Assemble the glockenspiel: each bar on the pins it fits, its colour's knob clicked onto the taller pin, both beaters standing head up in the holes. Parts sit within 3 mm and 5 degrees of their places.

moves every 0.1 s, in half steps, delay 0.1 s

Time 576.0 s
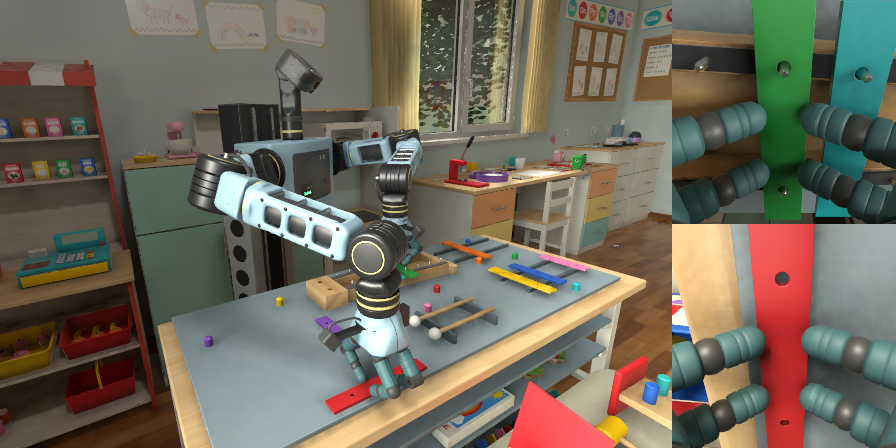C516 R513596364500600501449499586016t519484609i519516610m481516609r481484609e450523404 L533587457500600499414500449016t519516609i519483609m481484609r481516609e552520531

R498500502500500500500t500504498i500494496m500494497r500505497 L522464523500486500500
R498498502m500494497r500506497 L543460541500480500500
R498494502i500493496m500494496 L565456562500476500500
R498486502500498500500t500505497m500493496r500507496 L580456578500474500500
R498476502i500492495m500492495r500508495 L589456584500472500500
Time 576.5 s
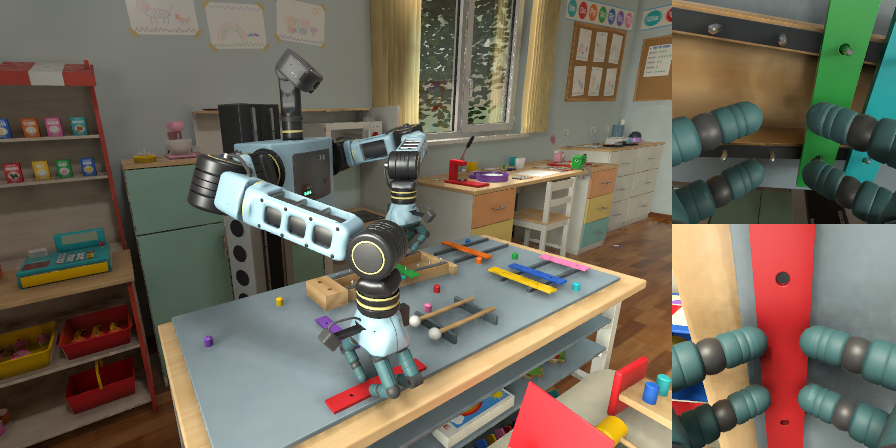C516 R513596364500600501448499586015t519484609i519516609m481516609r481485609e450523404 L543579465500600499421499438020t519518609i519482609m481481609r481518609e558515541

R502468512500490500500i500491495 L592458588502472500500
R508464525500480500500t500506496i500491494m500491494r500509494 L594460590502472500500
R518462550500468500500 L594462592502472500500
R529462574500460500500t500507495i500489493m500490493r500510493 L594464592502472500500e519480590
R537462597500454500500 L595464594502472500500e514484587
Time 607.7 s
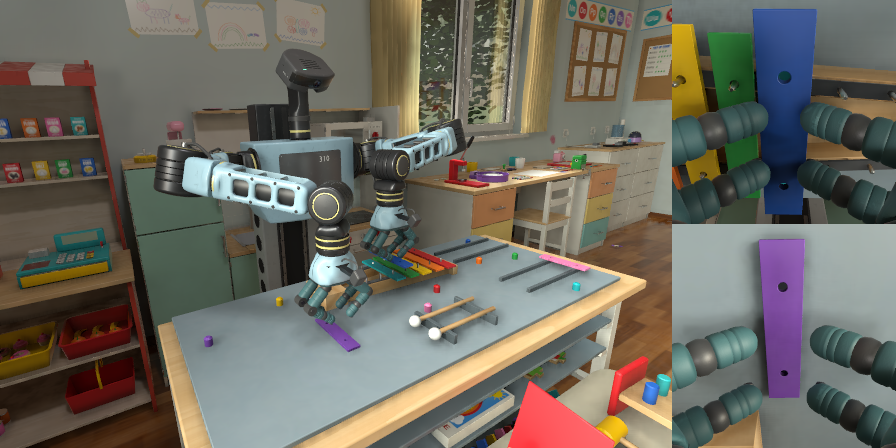C516 R498587399500600500414500449025t519480609i519520609m481521609r481480609e426520424 L527579448500600500415501448015t519515609i519484609m481485609r481516609e576514507

L447522501
hold
hold
hold
hold
hold
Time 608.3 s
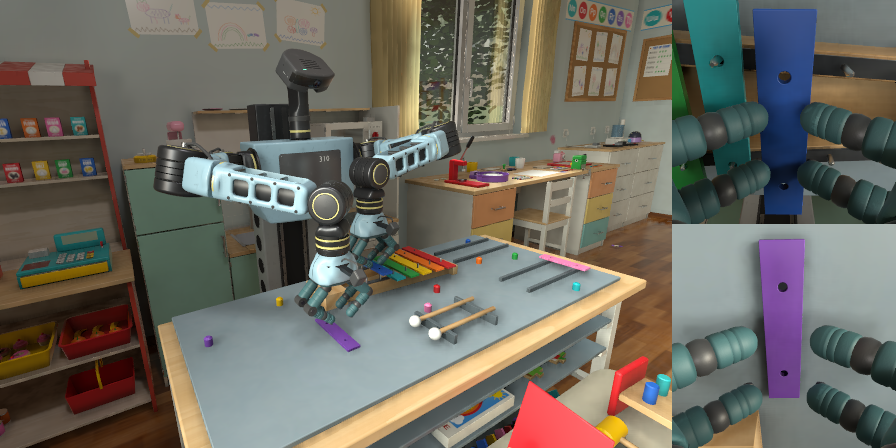C516 R498587399500600500414500449025t519480609i519520609m481521609r481480609e426520424 L518582447500600500415500448015t519515609i519484609m481485609r481516609e571515502

hold
hold
L502500502
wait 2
R500508502 L503502504498500498500
R498518502 L503506504498502498500
R498528502 L501512504
R498534502 L501516504
R500536502 L501518504
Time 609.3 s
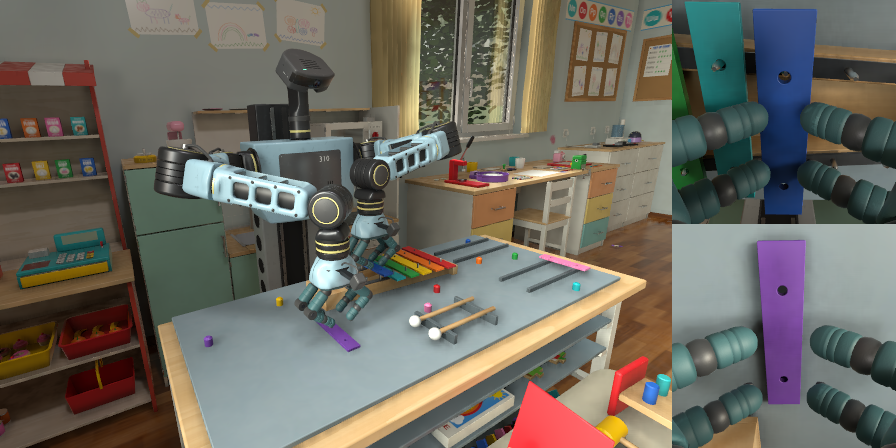C516 R498590399500600500414500449025t519480609i519520609m481521609r481480609e427521424 L518584448500600499414500449015t519515609i519484609m481485609r481516609e571516502

R500532502 L501518504
R500522502 L500518502
R500514502 L500514502
L500508502
R500502502
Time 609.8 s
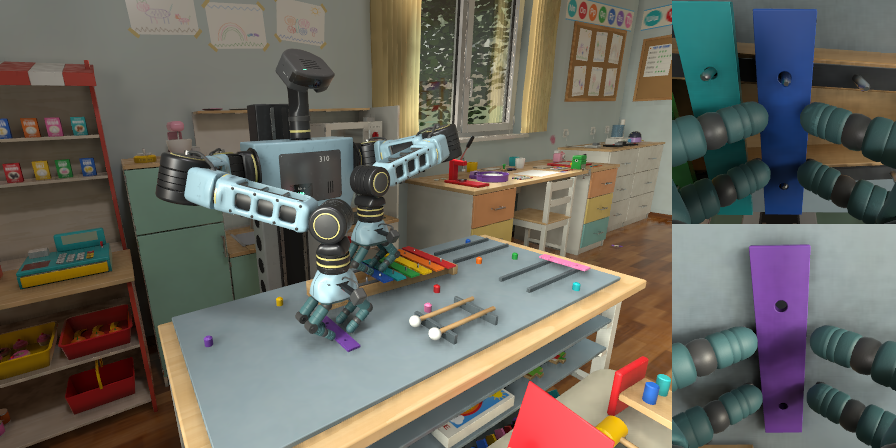C516 R498596399500600500414500449025t519480609i519520609m481521609r481480609e427523424 L518587448500600499414500449015t519515609i519484609m481485609r481516609e571517501

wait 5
R501498504
hold
hold
hold
Rt500505500i500495500m500495500r500505500 Lt500495496i500509494m500509494r500492495
L500498502t500498499i500503498m500503498r500497498
Rt500505500i500495500m500495500r500505500 L500484502t500501500i500499500m500499500r500501500
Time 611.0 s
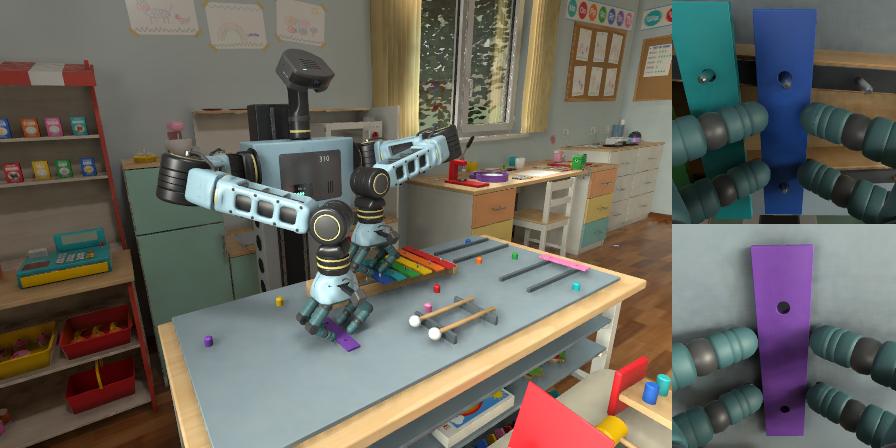C516 R498596399500600500414500449023t519480609i519520609m481520609r481480609e427523424 L518588448500600499414500449015t519515609i519484609m481485609r481516609e571517501

Rt500503500i500495500m500495500r500505500 L505468503t500503500i500497500m500497500r500503500
Rt500502499i500497498m500497498r500503498 L530460509
Rt500503497i500495496m500495496r500505496 L561464514
R500496502t500504497i500494496m500494496r500506496 L595474521
R500488502m500494496r500507496 L618482525
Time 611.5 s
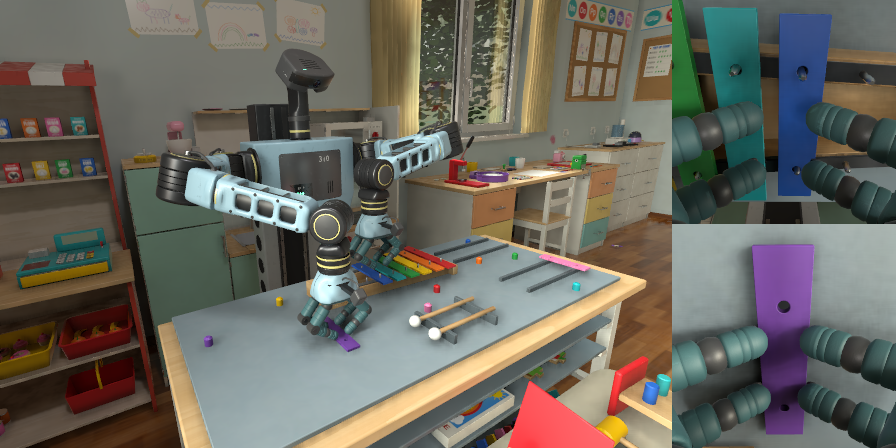C516 R498596399500600500414500449015t519485609i519516609m481516609r481484609e427523424 L522582448500600499414500449020t519518609i519482609m481482609r481518609e574515504

R500472502t500505497i500493496m500493496r500507496 L631490529
R501456508i500492495m500492495r500508495 L635494530
R507438529 L637496530e550506581
R513426555t500506496i500491494m500491494r500509494 L637496530e541506574
R523428587 L637496530e534506571
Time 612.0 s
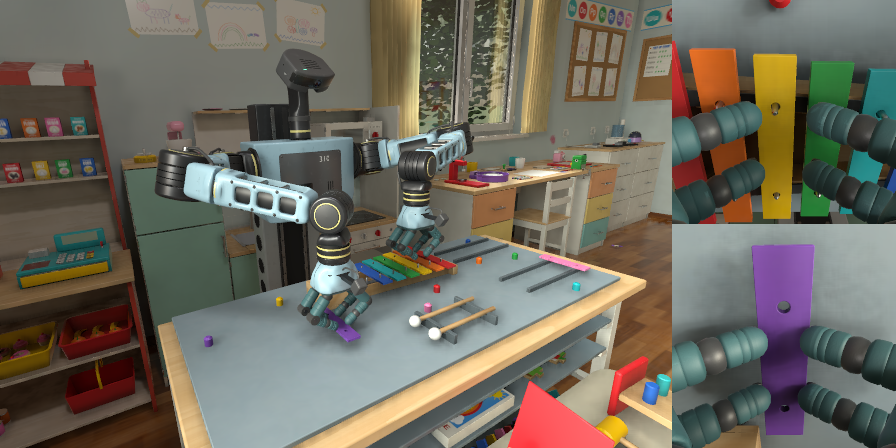C516 R498590400500600500414500449015t519485609i519516609m481516609r481484609e426521424 L548580453500600499414499449021t519518609i519482609m481482609r481518609e586516520

R531438614t500507495i500490493m500490493r500510493 L637498530
R537454634 L637500530
R537468640e534470509 L636500528
R538484642 L635500530
R535498636 L634500528
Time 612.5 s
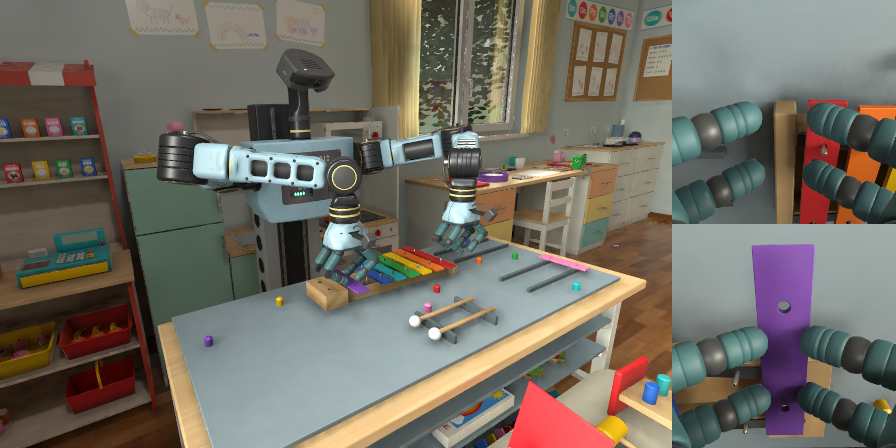C516 R505578424500600499414500449015t519485609i519516609m481516609r481485609e430513426 L578580459500600499414499449021t519518609i519482609m481482609r481518609e593519536

R529516611 L635502530
R520530582 L634502528
R510528549 L634504528
L634504528502498498500e500502500
L634504528
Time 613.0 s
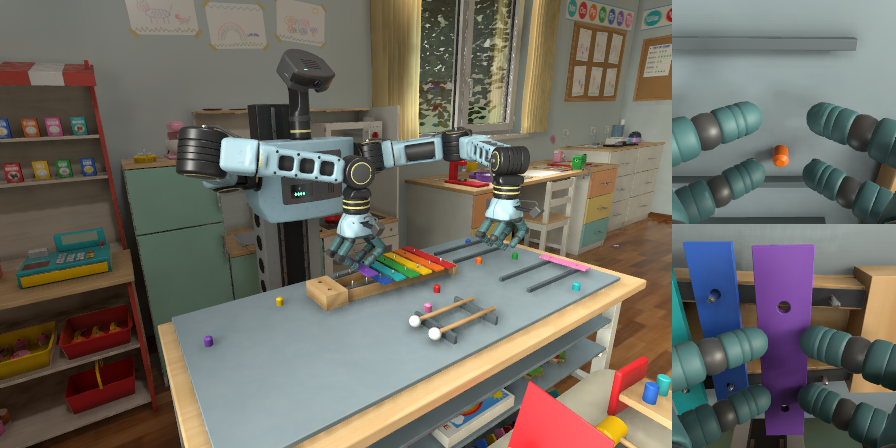C516 R510582443500600499414499449015t519485609i519516609m481516609r481485609e437513427 L606581465499600499414499449021t519518609i519482609m481482609r481518609e594521541

L634504526
L630506525
L622508524
L601512522
L578512517
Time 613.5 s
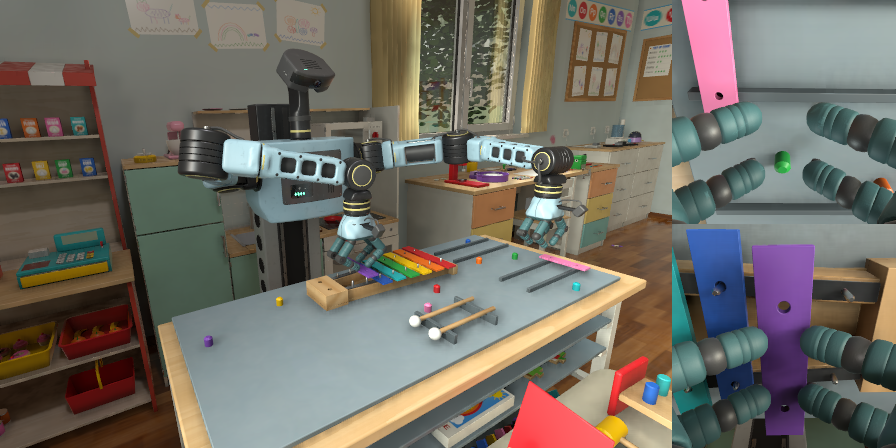C516 R511582443500600500414500449015t519485609i519516609m481516609r481485609e437513427 L631582470499600500415499448021t519518609i519482609m481482609r481518609e594523537

L546508509
hold
L506500501
hold
hold
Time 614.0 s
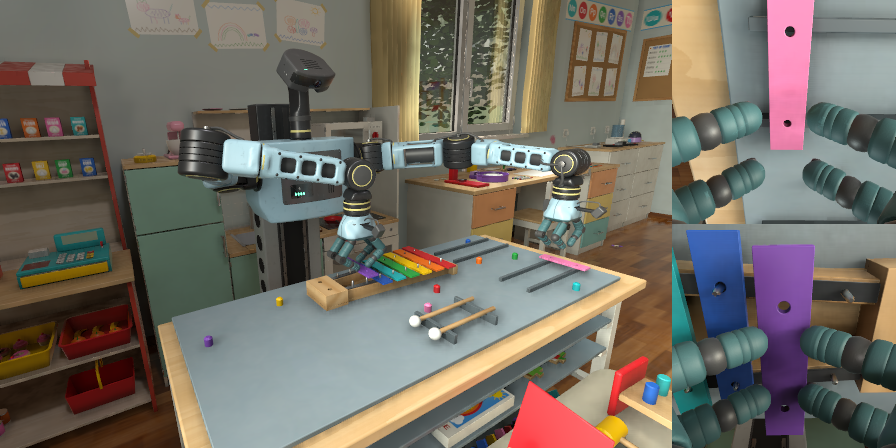C516 R510582443500600500414500449015t519485609i519516609m481516609r481485609e437513427 L641584472500600500415500448021t519518609i519482609m481482609r481518609e592525531

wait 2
L496498499
R496500499 L494498499
L494498499
L494496499
hold
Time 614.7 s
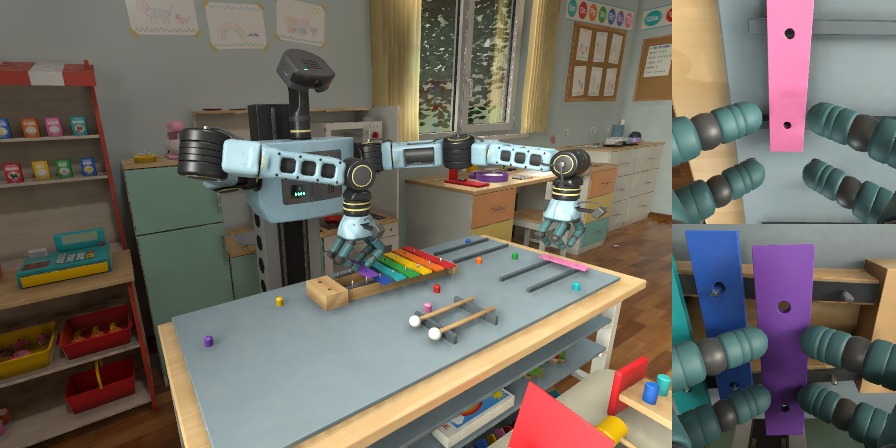C516 R510582443500600500414500449015t519485609i519516609m481516609r481485609e437513427 L641584472500600500415500448021t519518609i519482609m481482609r481518609e592525531

hold
hold
R498504502498498500500 L496508501t500502500i500498500m500498500r500502500
R500508502498498502500 L496518501
R500512502498498502500 L496530501
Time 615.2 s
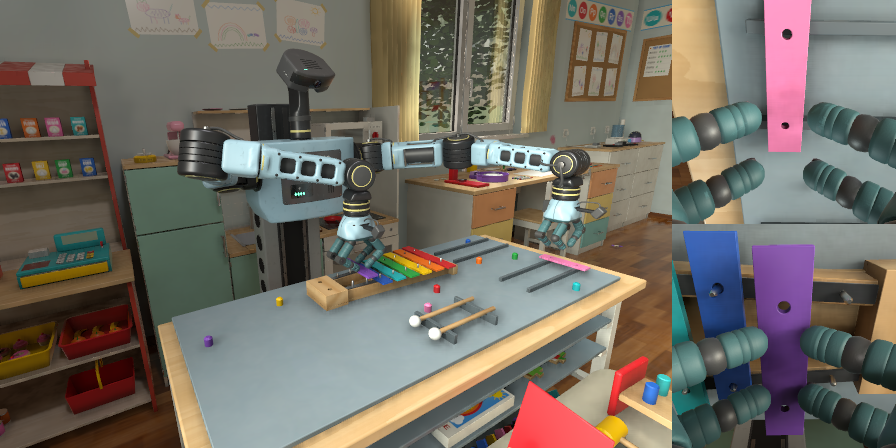C516 R510583443500600500414500448015t519485609i519516609m481516609r481485609e437513427 L641585471500600500415500448022t519519609i519481609m481481609r481519609e592525531

R500516500 L496536501500502500500
R498518500 L496536501
R498520500 L496532501
R496518501 L496524501
R498514500 L496514503
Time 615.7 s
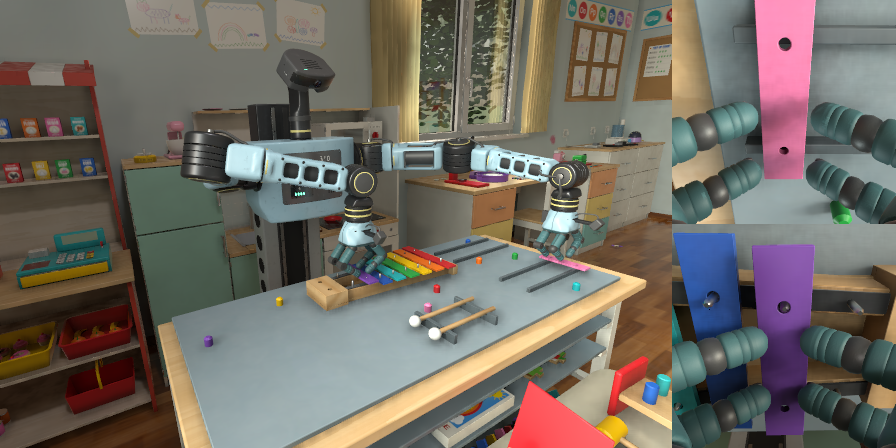C516 R511586443499600499415498448015t519485609i519516609m481516609r481485609e438514427 L641592471500600500414500449024t519520609i519480609m481480609r481520609e592528530

L496508503
hold
hold
R496500503
hold
hold
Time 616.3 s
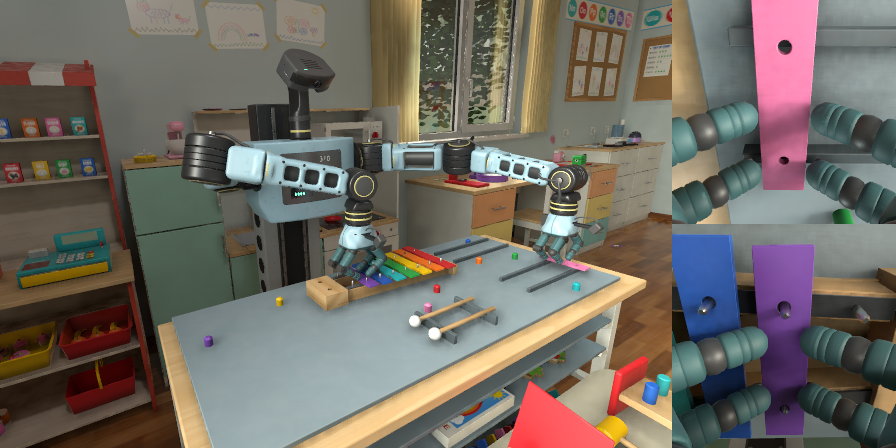C516 R511588443499600499415498448015t519485609i519516609m481516609r481485609e438515426 L641594471500600500414500449024t519520609i519480609m481480609r481520609e592529530

hold
hold
L498496502
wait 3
Rt500505497i500492495m500492495r500508495 Lt500495500i500505500m500505500r500495500
R498498500498500502500t500502499i500497498m500497498r500503498
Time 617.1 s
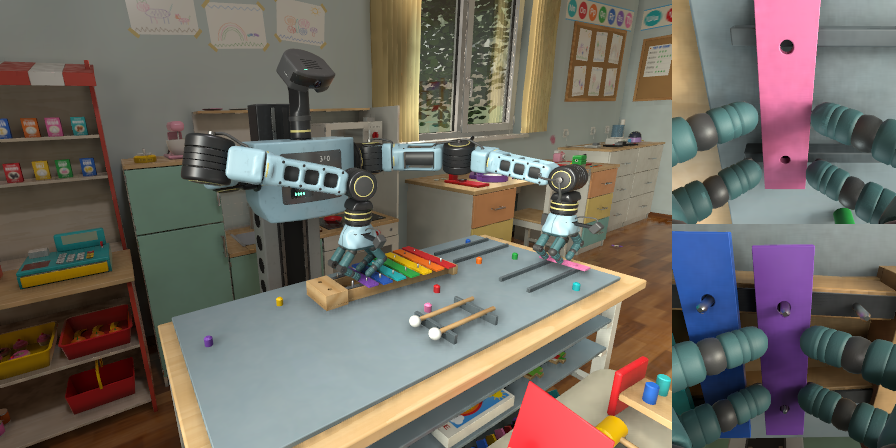C516 R511588443499600499415498448015t519485609i519516609m481516609r481485609e438515426 L641593471500600500414500449024t519520609i519480609m481480609r481520609e592529530

R498488500t500499500i500501500m500501500r500499500 Lt500495500i500505500m500505500r500495500
R496476499500504500500t500497500i500503500m500503500r500497500 Lt500495500i500505500m500505500r500495500
R484472490502512498500 Lt500495500i500505500m500500499r500495500
R468474479506522497500 Lt500499499i500502499m500502499r500498499
R440478459508532497500 L496496503t500496496i500507495m500506495r500494495
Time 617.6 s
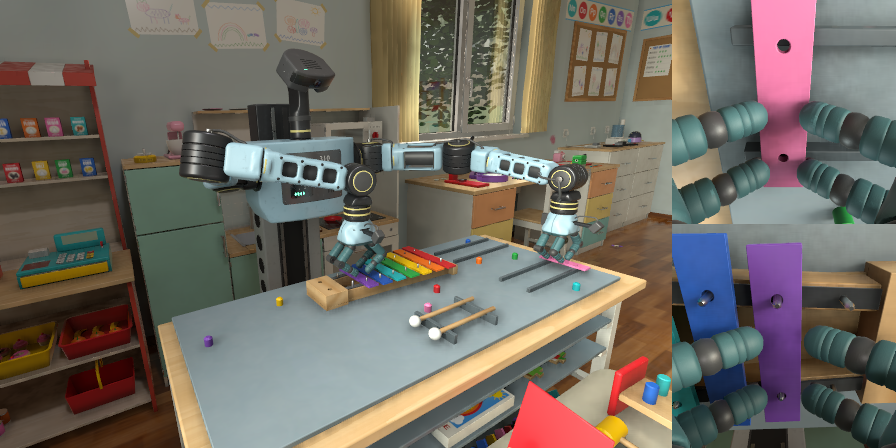C516 R509585442499600499413498451020t519482609i519518609m481518609r481482609e438514427 L641593471500600500414500449014t519515610i519484610m481484610r481515610e592529530

R417480441509540494500e398496495 L496490501t500494495i500511492m500511493r500491493
R397482428511544494500 L490476500t500493495i500512492m500512493r500489492
R386482422512546496500 L479464497t500493495
R379486421512544498500 L452458494
R379488419512544498500 L421458487i500512491
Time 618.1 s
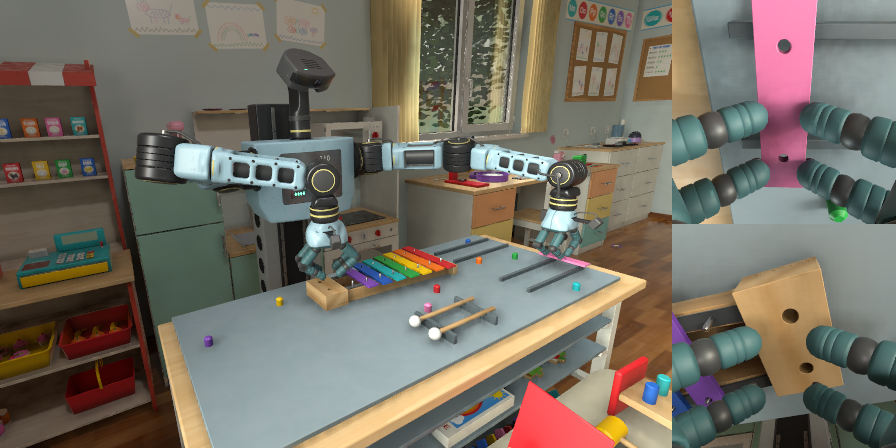C516 R492581430503600506403504477021t519482609i519519609m481518609r481482609e417514426 L639590471500600500414500449014t519515609i519484610m481484609r481515609e592527531

R379490417512544500500 L391464480
R379492417512544500500 L372468477
R377494417512544500500 L362472472
R376494415512542502500 L358476473e500480510
R377496417512544502500 L356480473e497480496
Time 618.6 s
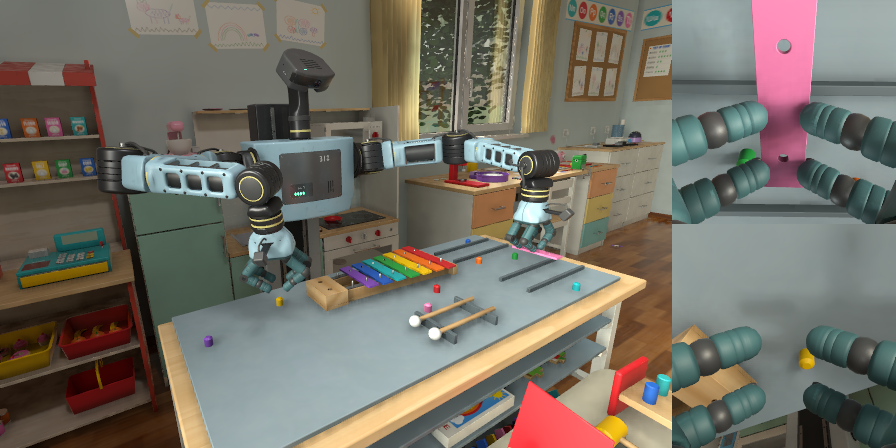C516 R468579413508599513401507508021t519482609i519519609m481519609r481482609e394519432 L617583466501600500414501449014t519515609i519484610m481484610r481515609e594523540

R379498417513544504500 L356484473e495482485
R388502423513544504500 L356486473e492482479
R399506432513542504500 L355486471
R424510448513538504500 L355488471
R447510464511530504500e500500500 L355488471
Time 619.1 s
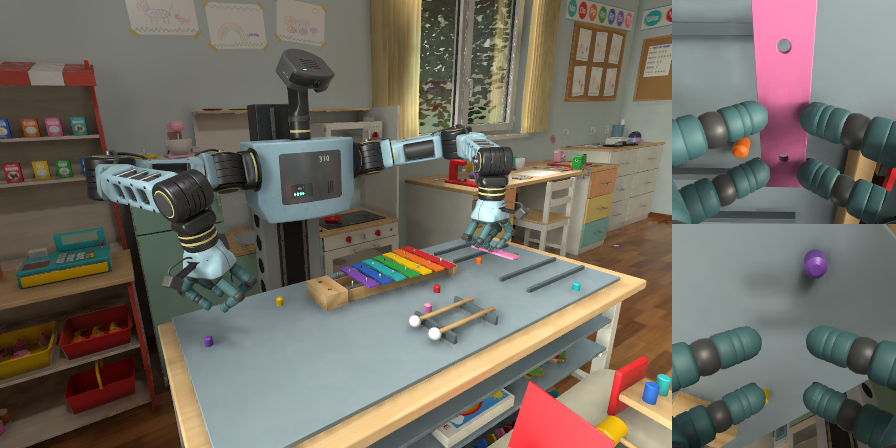C516 R446579398512597520408503538021t519482609i519519609m481519609r481482609e383523438 L588580460501600500414501449014t519515609i519484610m481484610r481515609e593519538

R472508480507520503500e504496497 L354490474
L356492473
L356492473
L356494473
R498498502 L356496473
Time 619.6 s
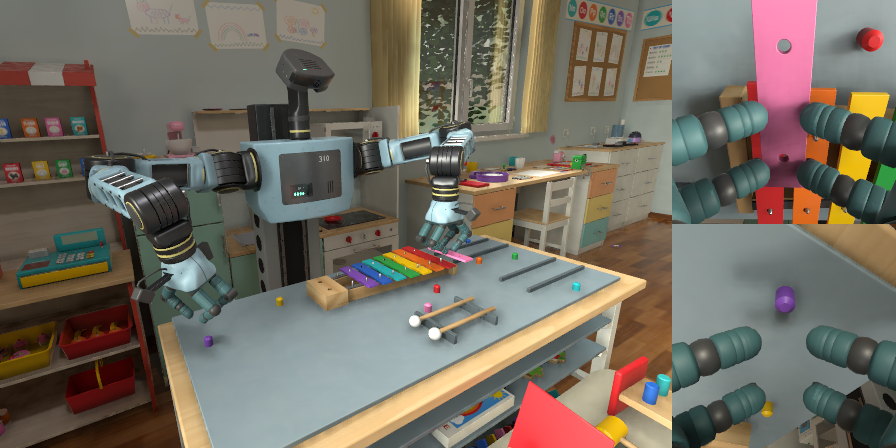C516 R441581394513596523412500548021t519482609i519519609m481519609r481482609e383524439 L557578454501600500414501449014t519515609i519484610m481484610r481515609e588515523

L356496473
L356498473
L358498473e431490416
L358502473e423490417
L360504473
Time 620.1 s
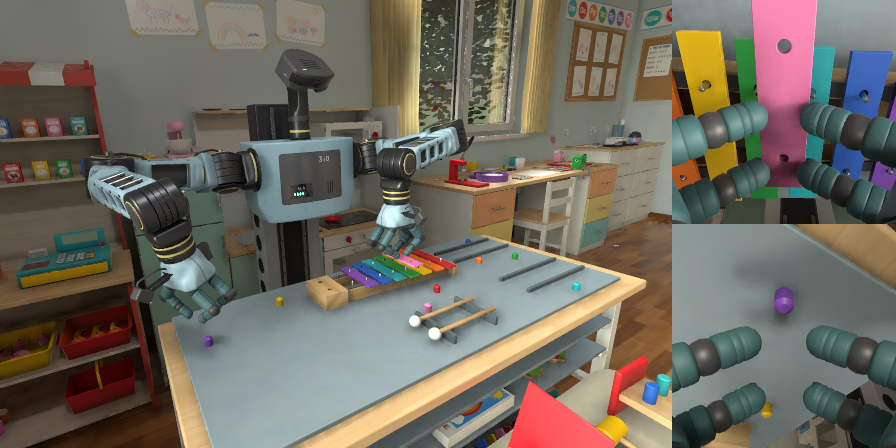C516 R441581394513597523412500548021t519482609i519519609m481519609r481482609e383524439 L530578449501600500414501449014t519515609i519484610m481484610r481515609e579514510

L362508474
L370512477
L391520482
L416524486
L450520492
